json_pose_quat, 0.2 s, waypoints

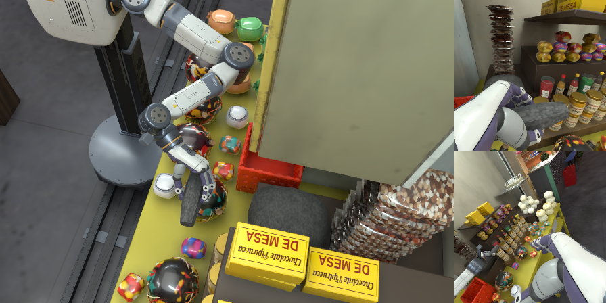R 474 -77 589, -19 87 -45, 98 16 -9, 96, tips 15 -12 123, 21 106 124, 4 106 125, -13 107 122, -28 104 102. L 596 516 334, 68 16 -72, 5 -98 -17, 40, tips 15 -18 124, 21 -74 126, 4 -73 125, -12 -69 122, -27 -70 109. Base. Camera 1016 662 1347, -49 -8 -87, -21 98 4
{"right": {"position": [0.474, -0.077, 0.589], "rotation": [0.423, -0.567, -0.634, -0.310], "gripper": 0.096, "thumb": [0.015, -0.012, 0.123], "index": [0.021, 0.106, 0.124], "middle": [0.004, 0.106, 0.125], "ring": [-0.013, 0.107, 0.122], "little": [-0.028, 0.104, 0.102]}, "left": {"position": [0.596, 0.516, 0.334], "rotation": [0.090, -0.927, 0.009, -0.364], "gripper": 0.040, "thumb": [0.015, -0.018, 0.124], "index": [0.021, -0.074, 0.126], "middle": [0.004, -0.073, 0.125], "ring": [-0.012, -0.069, 0.122], "little": [-0.027, -0.070, 0.109]}, "base": [0.000, 0.000, 0.000]}

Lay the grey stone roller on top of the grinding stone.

{"right": {"position": [0.473, -0.078, 0.589]}, "left": {"position": [0.574, 0.569, 0.345], "rotation": [0.091, -0.927, 0.009, -0.364], "gripper": 0.026, "thumb": [0.019, -0.053, 0.113], "index": [0.020, -0.054, 0.121], "middle": [0.004, -0.064, 0.122], "ring": [-0.012, -0.065, 0.121]}}
